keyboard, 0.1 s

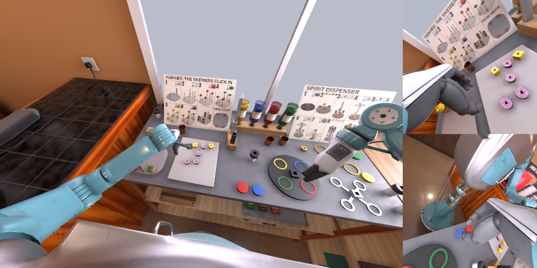R 356 419 185, 0 100 0, -89 0 -46, 10, tips 15 29 124, 16 65 125, 6 44 74. L -116 521 374, 0 100 -1, 6 -1 -100, 45, tips 15 -16 125, 21 -77 126, 4 -77 126. Base. Head 9 49. Camera 622, 0 75 66, 100 0 0

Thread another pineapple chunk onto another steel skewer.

L> d22 f4 w7 q2 x1
